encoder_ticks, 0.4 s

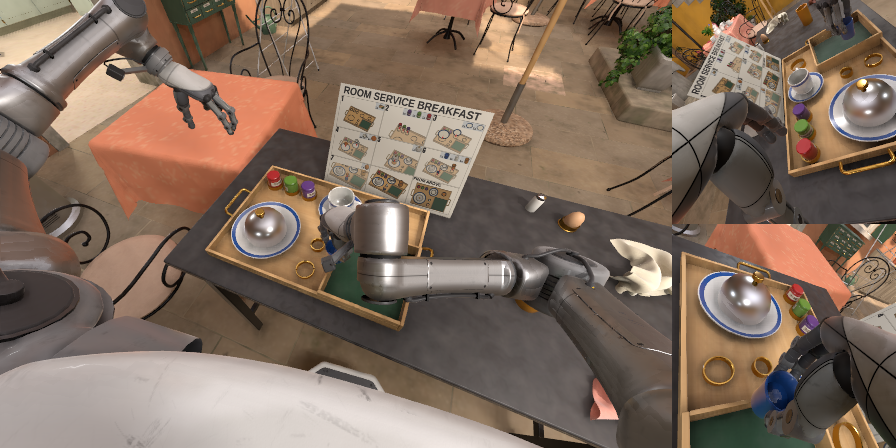R joints 50 22 -76 134 23 -92 64, 414 94 946, -1 -1 -100, 73 68 -1, 37, tips 14 23 134, 26 76 135, 6 77 135, -11 47 60. L joints 50 72 -33 74 115 -89 -69, 629 492 1051, 0 0 -100, -16 99 0, 95, tips 10 5 134, 26 -106 136, 6 -107 135, -11 -44 71. Torso joints 769. Base. Head 14 54. Camera 126 21 1457, 56 14 -82, 25 -97 0
2622,2299,1189,3568,2305,999,2777,37,14,23,134,26,76,135,6,77,135,-11,47,60,2618,2871,1672,2894,3356,1033,1267,95,10,5,134,26,-106,136,6,-107,135,-11,-44,71,769,0,0,2048,2211,2667

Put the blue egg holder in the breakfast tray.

2641,2205,1147,3474,2299,1062,2735,22,13,41,130,25,67,133,6,68,132,-11,46,60,2617,2871,1672,2896,3356,1034,1268,95,9,5,134,25,-107,135,6,-107,135,-11,-44,71,770,0,0,2048,2211,2666
